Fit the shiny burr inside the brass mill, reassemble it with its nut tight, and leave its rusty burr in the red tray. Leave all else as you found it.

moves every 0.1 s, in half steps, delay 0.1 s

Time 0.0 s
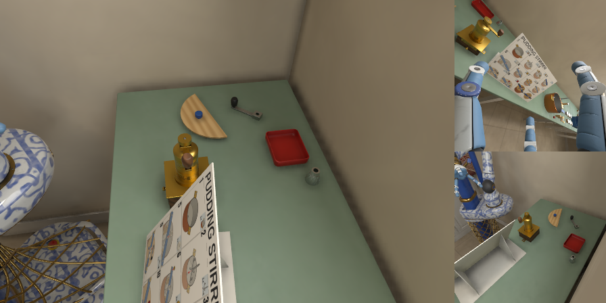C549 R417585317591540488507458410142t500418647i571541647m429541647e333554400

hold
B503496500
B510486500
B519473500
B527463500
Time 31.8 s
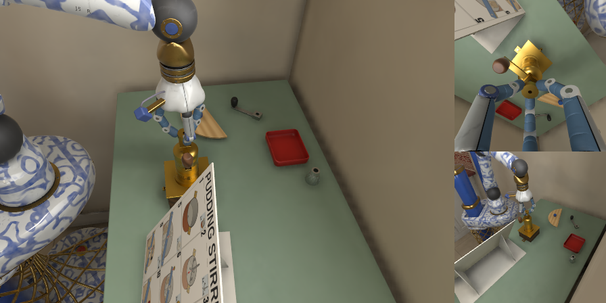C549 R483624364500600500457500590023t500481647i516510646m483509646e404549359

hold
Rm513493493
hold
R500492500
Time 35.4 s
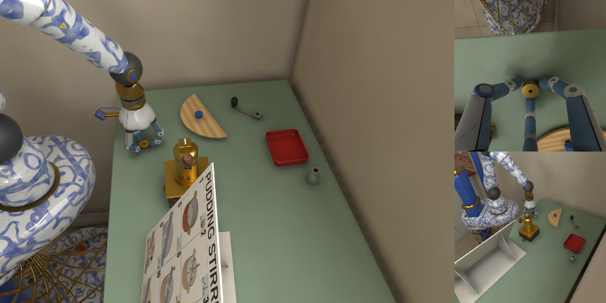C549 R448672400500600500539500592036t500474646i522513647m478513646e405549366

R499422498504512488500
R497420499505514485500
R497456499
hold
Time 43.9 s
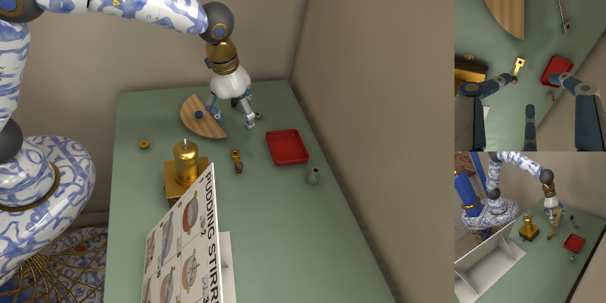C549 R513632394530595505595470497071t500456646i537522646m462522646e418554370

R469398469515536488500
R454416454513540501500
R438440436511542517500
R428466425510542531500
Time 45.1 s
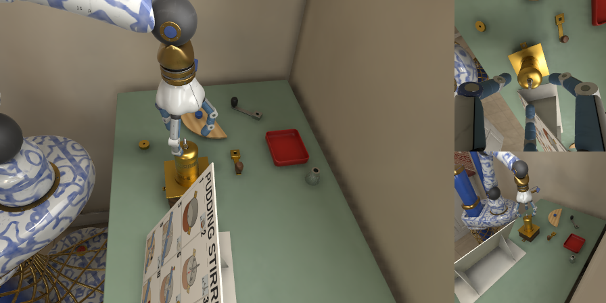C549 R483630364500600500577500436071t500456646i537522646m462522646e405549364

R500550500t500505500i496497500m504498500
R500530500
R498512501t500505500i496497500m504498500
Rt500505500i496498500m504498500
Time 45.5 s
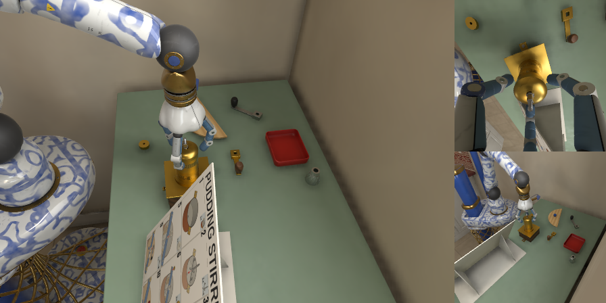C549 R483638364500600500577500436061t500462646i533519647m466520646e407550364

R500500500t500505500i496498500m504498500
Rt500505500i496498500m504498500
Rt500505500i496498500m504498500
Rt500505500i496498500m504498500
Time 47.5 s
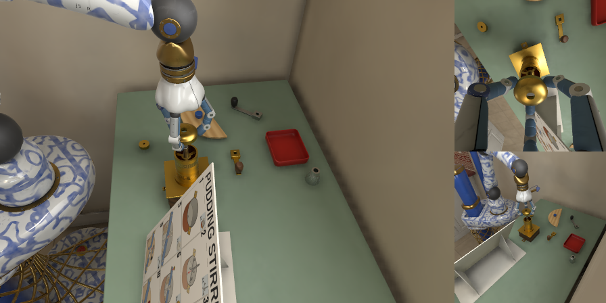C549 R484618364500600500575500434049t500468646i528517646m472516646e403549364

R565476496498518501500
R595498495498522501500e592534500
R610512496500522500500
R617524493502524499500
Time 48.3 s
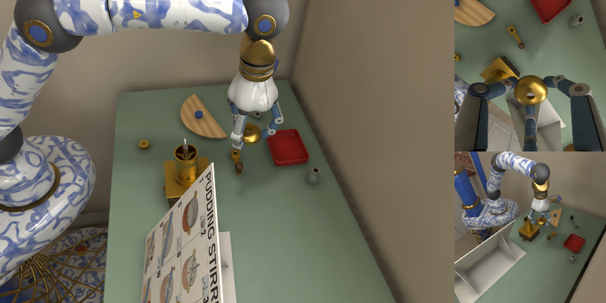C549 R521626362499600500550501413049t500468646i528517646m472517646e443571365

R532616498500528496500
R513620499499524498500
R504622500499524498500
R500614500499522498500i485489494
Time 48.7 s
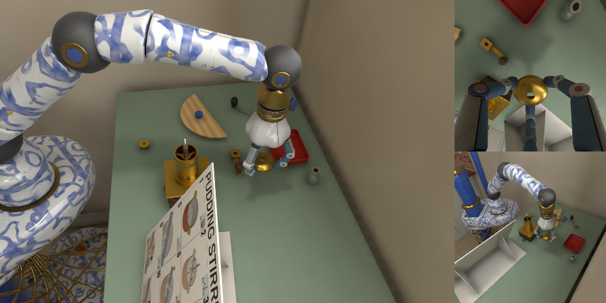C549 R527650362499600500532500405049t500468646i528517646m472517646e448577367

R498606501499520498500
R498582501499514498500
R498554501499510498500
R497532499
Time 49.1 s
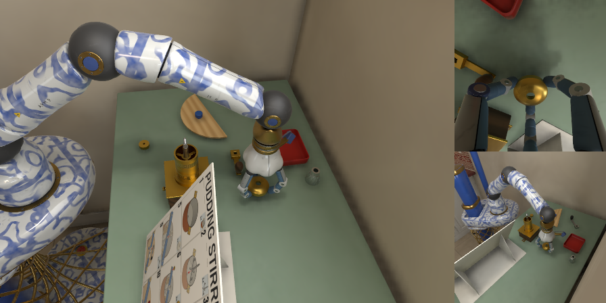C549 R527670362500600500520500402049t500468646i528516646m472517646e451581368

R499520498t500510497i488492496m512493496
R500508500t500503499i496497499m504498499
Rt500499500i501500500m499500500
R500502500t500499500i501501500m499501500
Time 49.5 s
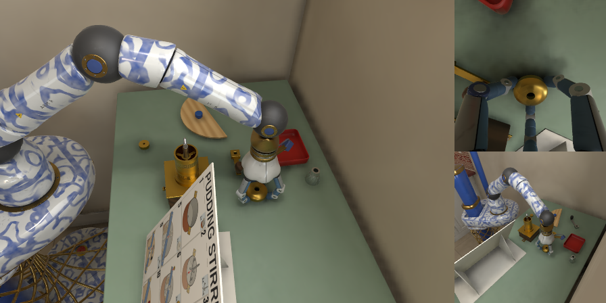C549 R527673362500600500518500402050t500467646i529517646m471517646e452582368

Rt500498500i501501500m498501500
Rt500498500i502501500m498501500
Rt500493500i505503500m495503500
Rt500489500i509505500m490505500
Rt500488500i510506500m489506500
Rt500490500i509505500m490505500
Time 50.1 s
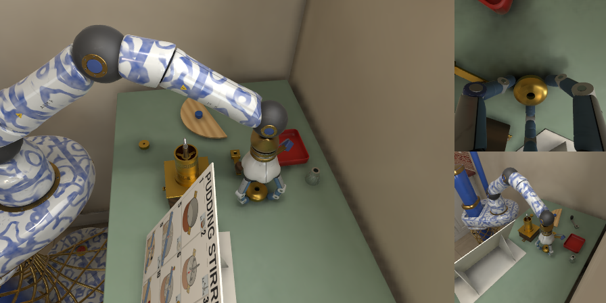C549 R527674362500600500518500402065t500459646i535520646m466520646e452582368

Rt500493501m493504501
R500494500t500499501i502501501m498501501
R500480500t500506500i493496500m507496500
R500452500500502496500t500514498i483490497m517490497
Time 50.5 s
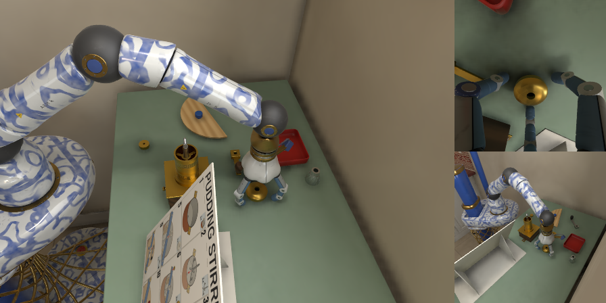C549 R527673362500600500518500402080t500452647i541524646m459524646e451581368

R498422501502506489500t500519496i476486494m524486494
R497398499503512480500t500498501i503502501m497502501
R497386499502518473500t500492502
R496380500503520469500i514508503
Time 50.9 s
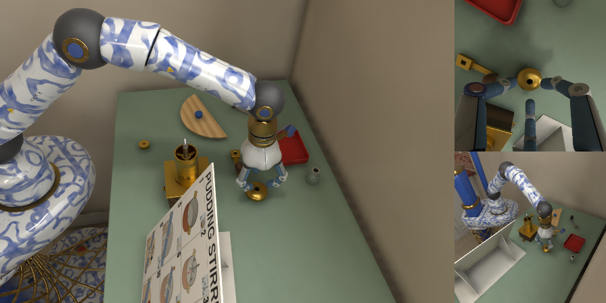C549 R527652362514599501510499400059t500460646i531518646m469518646e441569368

R494376502504520466500
R487376501505520468500
R475380501507524469500
R451392502511526472500
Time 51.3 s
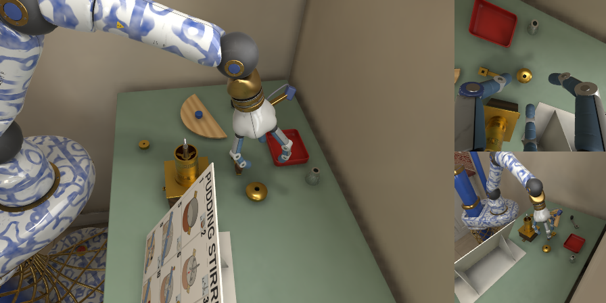C549 R526629362535594500497502400071t500457647i537522646m462522647e422556368

R424408504514530480500
R405436503515530488500
R388466505516530496500
R382488505516528502500
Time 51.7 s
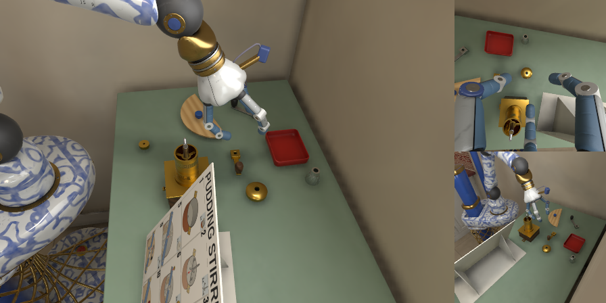C549 R506612363548588501474515405071t500456647i537522646m462522647e396547364

R382500505516526507500
R402524506512522508500
R429554504507516508500e451500491
R460582503505508507500
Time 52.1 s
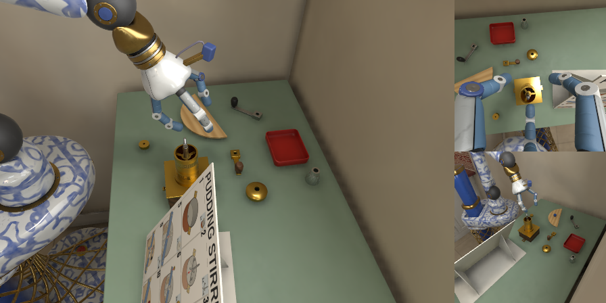C549 R485617364546589501458522412071t500456647i537522646m462522647e377546358

R483606500501504504500
R496608500
R500592500
R500566500t500505500i496498500m505497500
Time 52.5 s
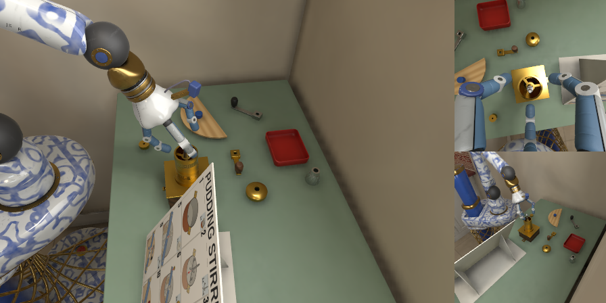C549 R483636364544590501456522413071t500456647i537522646m462522647e383546360

R500540500
R500520500t500505500i496498500
R500508500t500506500i496498500m505497500
Rt500506500i496497500m505497500
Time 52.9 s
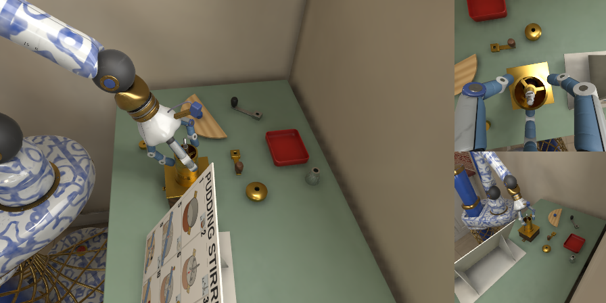C549 R483644364544590501456522413062t500461647i534520646m467519647e386546361

Rt500506500i496497500m501500500
Rt500506500i496497500
Rt500501499i496498500
Rt500504498i496498499m505496498
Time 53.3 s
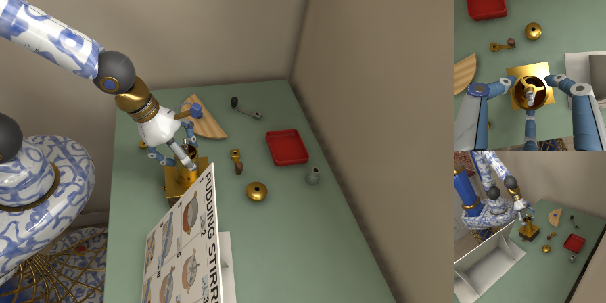C549 R483644364544590501456522413054t500466647i530517647m468519647e386546361

Rt500510496i489493496m514491495
Rt500517494i482489492m521487492
R500500500t500519494i480488492m522487492
Rt500518494
R500500500
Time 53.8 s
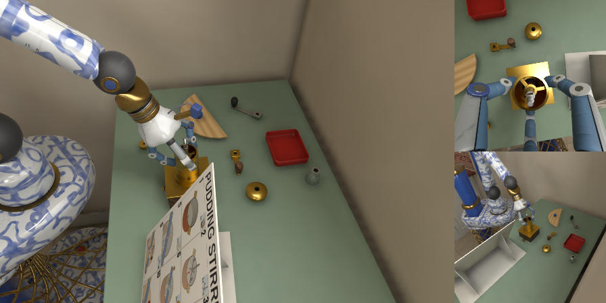C549 R483644364544590501456522413050t500468646i529517646m471518646e386546361

Ri480488492m520488492
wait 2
R500484500501500502500
R500464500500500504500
R502434499499500509500
R502410499501500513500
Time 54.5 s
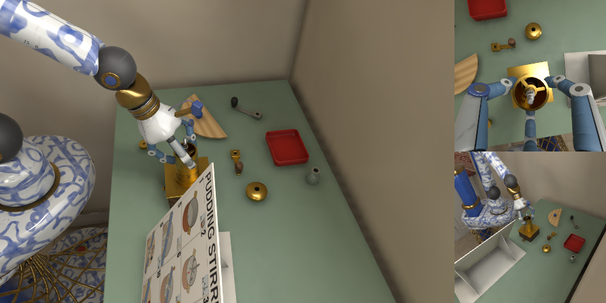C549 R483637364540592501456520413049t500468646i528518646m472516646e384546360

R502396499501500513500i481486491m518489493
R500394500499500513500
R501390502500500515500
R501392502500498515500i482485491m519490493
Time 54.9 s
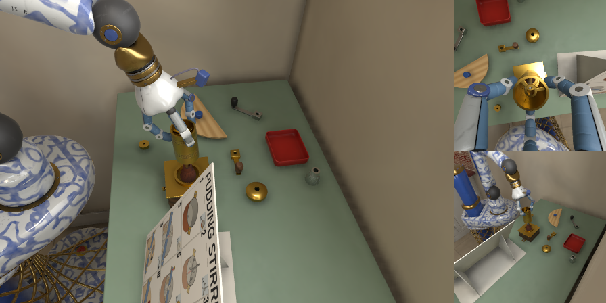C549 R482618364532595500454516413049t500469646i528518646m472516646e383546360

R498408507499494509500
R495434521499492503500
R485462555500490500500
R474488587501486502500
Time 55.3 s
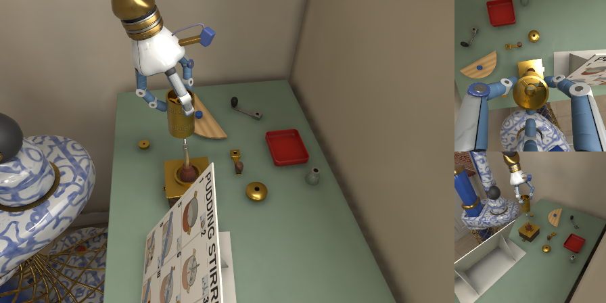C549 R481601367527596501457513411049t500468646i529517646m473517646e384546361

R467508607501484502500
R463522615500484500500
R466546610502482499500
R470570593503482501500
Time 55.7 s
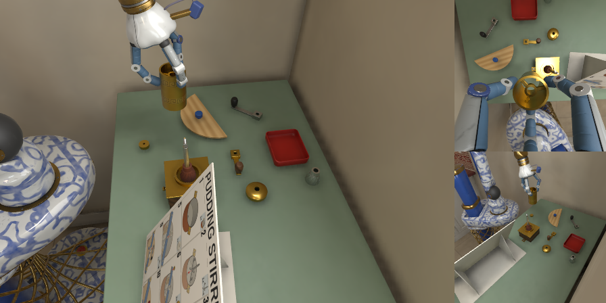C549 R474605390526596504467513406049t500468646i529517646m473517646e382546361

R479596566503482501500i481485491m517489493
R487614544502482499500
R494624522502482499500
R498626507500484500500
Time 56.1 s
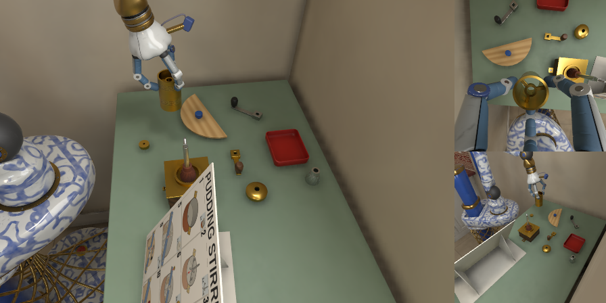C549 R470626403526596508480513403049t500468646i529517646m473517646e386546363

R499624498500484500500
R499616496502486499500
R500590496502490499500
R500562496500494500500i482484491
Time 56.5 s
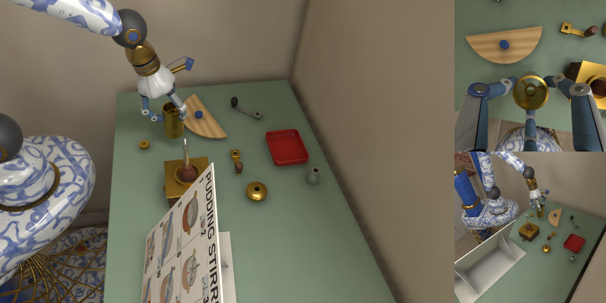C549 R470651404524596511491513401049t500468646i529517646m472517646e395547368

R500540496
R499524498t500513496i486488494m513492496
Rt500504499i495496499m504497499
Rt500499500i500501500m499500500
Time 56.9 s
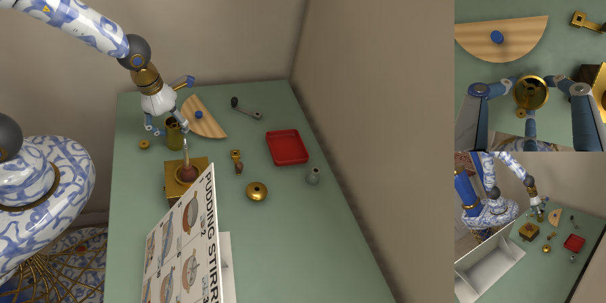C549 R470659403524596511492513401049t500468646i529516646m472517646e398548370

Rt500499500i501501500m499500500
Rt500498500i501501500m498501500
Rt500498500i502501500
Rt500494500i505502500m495503500
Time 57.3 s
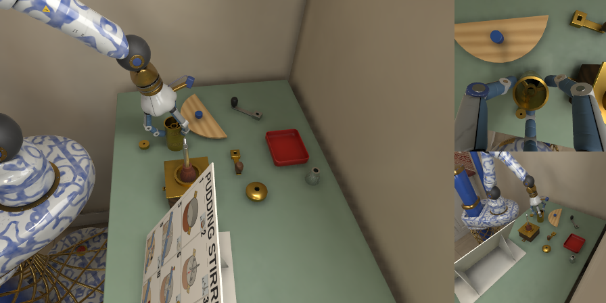C549 R470659403524596511492513401054t500465646i531518646m470518646e398548370

Rt500491500i507504500m493504500
hold
hold
Rm498501500
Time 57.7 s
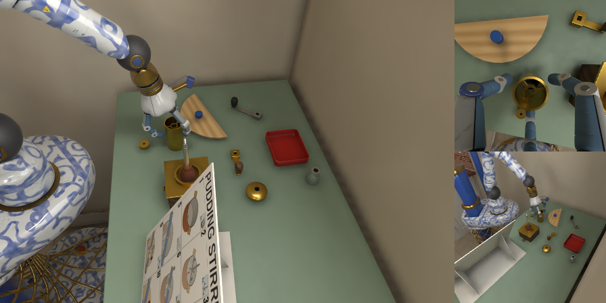C549 R470659403524596511492513401069t500457646i537521646m464521646e399548370

R500492500
R500478500m499500500
R500452500501500497500
R499418498502504493500
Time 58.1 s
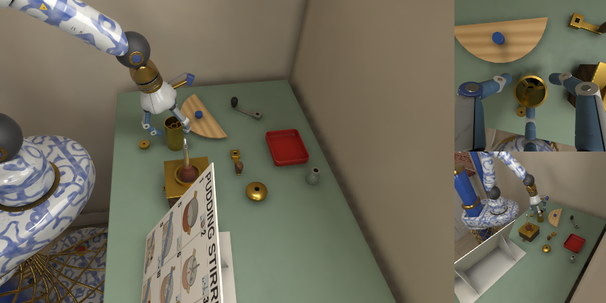C549 R470652403525596512492514401070t500457646i538522646m463522646e395547368

R497394499503510490500t500505500i496498500m504497500
R498378501506514487500t500510500i491495500m509495500
R502378493507518484500t500512500i490494500m510494500
R506378476506522483500t500501500i499499500m501499500
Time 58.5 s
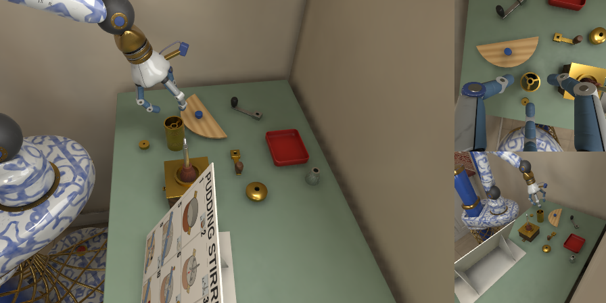C549 R470630403535593512485519403055t500465646i531518646m469518646e380546361

R513394450505524485500t500505499i494496499m506496499
R524422420503524490500t500503500i497498500m503498500
R535454396502524495500t500504499i496498499m504498499
R538480384499524498500t500508498i491495497m509495497
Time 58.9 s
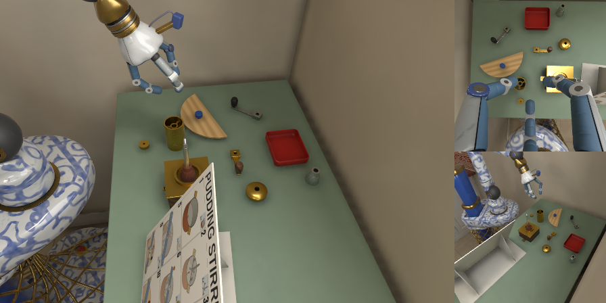C549 R476612384544589507468524408045t500469646i527515646m474515646e372547356

R537502385497522499500t500499500i501500500m500501500
R531522398497518499500t500503499i496497499m505498499
R524550424497512499500t500497502i503502502m496502502
R516586457497508499500t500502500i497499500m502498500
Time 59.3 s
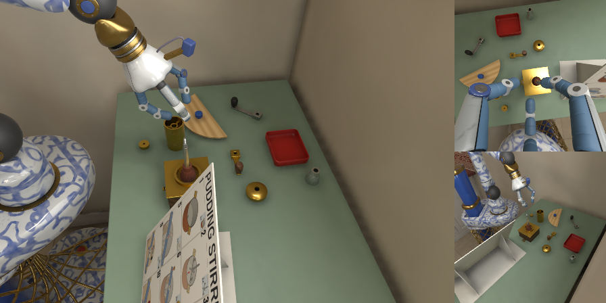C549 R482617366545589502458523412039t500472645i524513645m477514645e375546357

R508614482t500498501i502502501m497502501
R502626495i502501501m498501501
R498620501i502501501
R498602501
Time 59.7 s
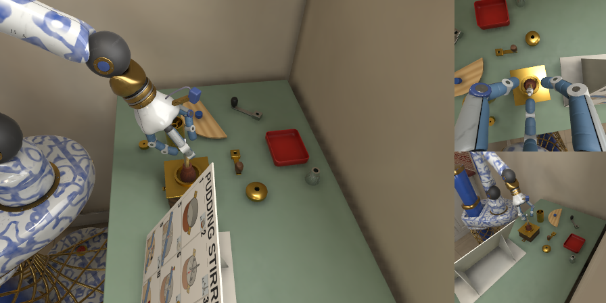C549 R483641364545589501456523413043t500470646i526515646m475515646e384546360

R498576501t500504500i496498500m504498500
R498548501
R498528501i496498500
Rt500504500i496498500m504498500
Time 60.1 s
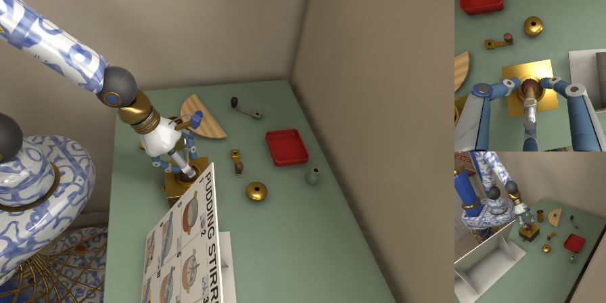C549 R483653364546589501457523413035t500474646i522513646m478513646e391546362

Rt500504500i496498500m504498500
Ri496498500m499500500
Rt500504500i496497500m499500500
R501502502t500504500i496497500
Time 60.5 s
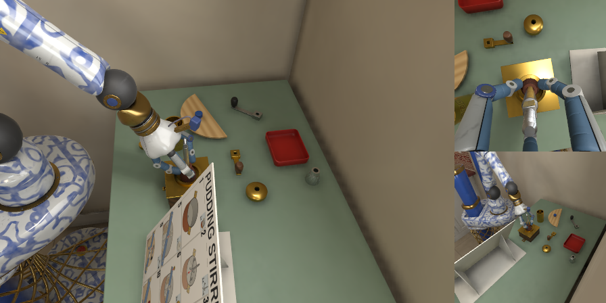C549 R483653364545589501457523413030t500478646i518511646m478513647e391546362

Ri496497500
Rt500504500i496498500
Rt500504501i500501500
Rt500502501
Rt500503498i493496496m507496497
Rt500507496i487492494m512493495
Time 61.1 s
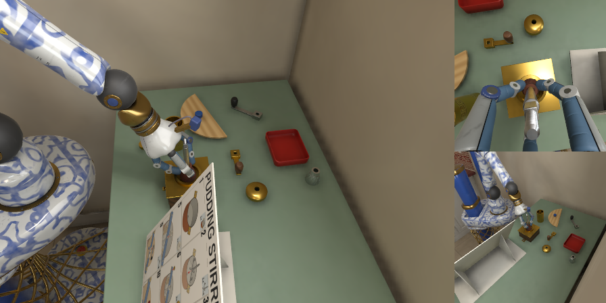C549 R483653364546589501457523413026t500482647i517510647m478513647e392546362

Rt500508495i487491493m513493494
Ri488493494m512494495
hold
R502494499i488493494m512495495
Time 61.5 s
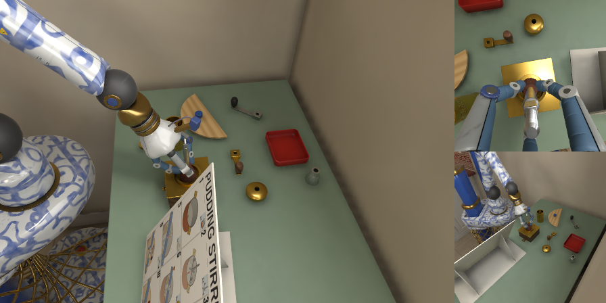C549 R482653364545589501457523413023t500483646i515509646m479511646e392546362

R502480499501500502500t500509496i487491493m514494495
R502456499500500504500t500508496i489492494m512495496
R503428501500500506500t500509495i488490493m512495495
R503408501500500506500t500511495i487489492m513494495
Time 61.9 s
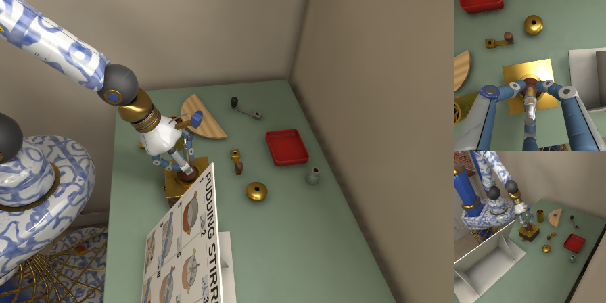C549 R483647364542591501456521413021t500483646i513510646m481510646e387546361

R503400501499500509500t500511494i486488491m514494494
R503396501499500509500m513494494
R503396501499500509500i487487491
R503400501501500508500
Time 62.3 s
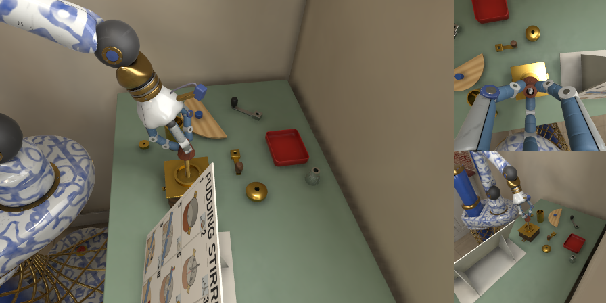C549 R482627364536593500455518413019t500483645i513510646m483510645e382546360

R504410500501498504500t500511495m510495496
R516428509501496497500i488486491m507496497
R538452521500496496500m505497498
R567478538500494494500
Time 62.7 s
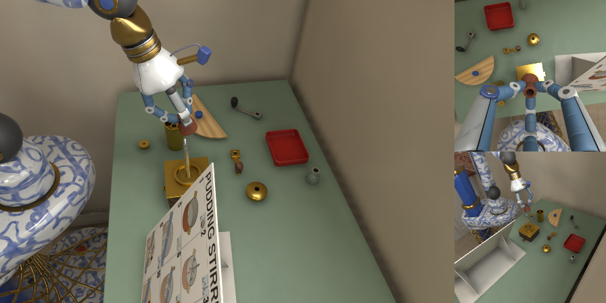C549 R486609366535594502456518412017t500483646i513509646m487509644e384546360

R591498552502494493500t500512494i488485491m504497498
R602506559503494490500
R605508560503494490500
R603508561501492491500
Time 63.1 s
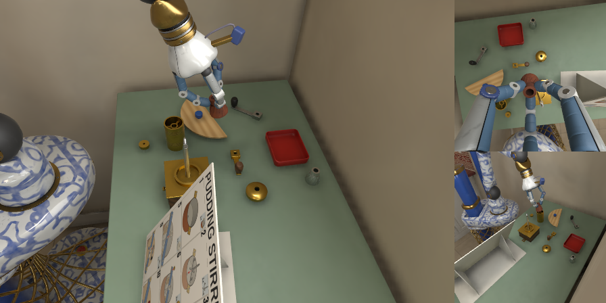C549 R504609377539592504460520410017t500483646i513508646m486508644e402548367

R606510562500492489500
R606516562502494489500i488484490m503498499
R603526561502494489500
R597542556501492487500
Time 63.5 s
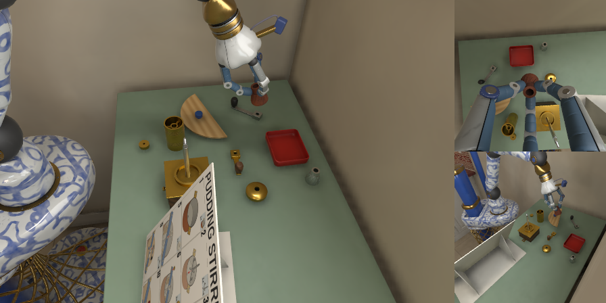C549 R526612390543590507466523409017t500483646i513508646m486508644e421556375

R588564549503492486500
R566584537503492486500t501512494i488484490m502498499
R540606521501492487500
R516614509500492489500
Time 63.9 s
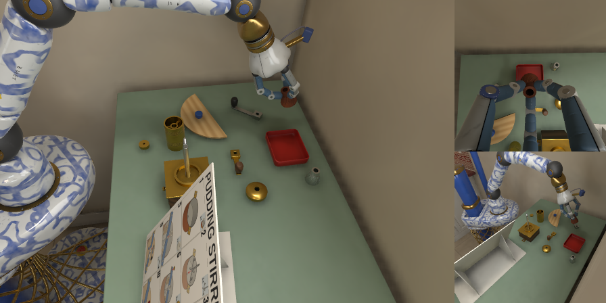C549 R543627399550586510473527407017t500482646i514507646m486509644e433565379

R503608501501494491500t501513494i487485490m501498500
R499594498501496491500
R497564499
R497536497501498497500t501514493i489489492m503495498
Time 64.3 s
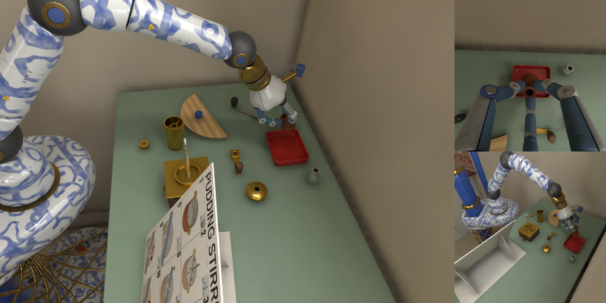C549 R544648400555583512479528406016t500484645i512502644m483511646e436567380

Rt501510494i491498496m510491494
R499502498t501508496i489503496m514488492
Rt501506497i490504497m517487491
Rt501506498i490504497
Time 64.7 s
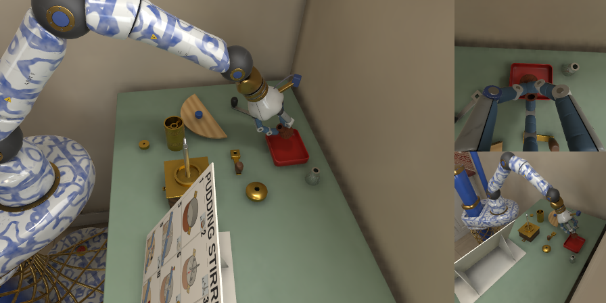C549 R544651400555582513479529406012t500490643i507496640m480512647e437567379

R503500501499500503500t501505498m516487492
R510506503498500507500t501505498m515488492
R521518505495500515500t501505498m516488492
R532530505493500526500t501505497i490504496m517488491
